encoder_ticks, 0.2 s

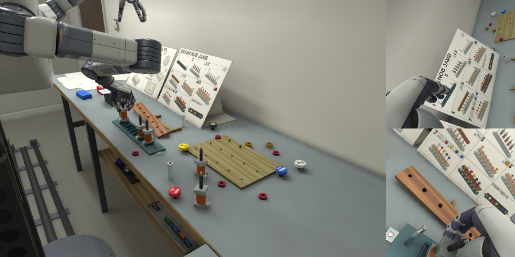R joints 76 -2 -110 110 34 -90 111, 375 124 85, 0 0 -100, 99 17 0, 25, tips 15 27 124, 24 67 125, 7 67 124, -10 42 57, -22 41 51. L joints 95 74 -64 96 105 -85 -14, 511 377 432, 0 0 -100, -77 64 0, 96, tips 15 12 123, 21 -106 124, 4 -106 125, -13 -107 122, -28 -104 102. Torso joints 806. Base. Camera 148 -1027 509, 40 81 -42, 90 -44 -1
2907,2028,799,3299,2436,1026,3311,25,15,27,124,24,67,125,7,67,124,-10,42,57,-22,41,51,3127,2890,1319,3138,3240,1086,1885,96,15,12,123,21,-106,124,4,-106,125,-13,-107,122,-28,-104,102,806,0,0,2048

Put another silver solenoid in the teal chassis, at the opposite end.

2899,2030,798,3297,2428,1030,3320,10,16,40,120,23,61,123,6,61,122,-10,42,57,-21,41,51,3127,2890,1320,3139,3240,1086,1886,96,15,12,123,21,-106,124,4,-106,125,-13,-107,122,-28,-104,102,806,0,0,2048
